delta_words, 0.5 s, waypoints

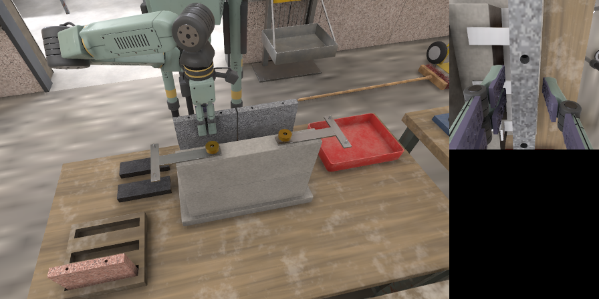R -67 477 515, 0 100 0, -19 0 98, 39. Base. Camera 711, -3 75 66, 100 4 0

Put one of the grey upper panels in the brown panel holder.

R right 0 close 38 B500500500
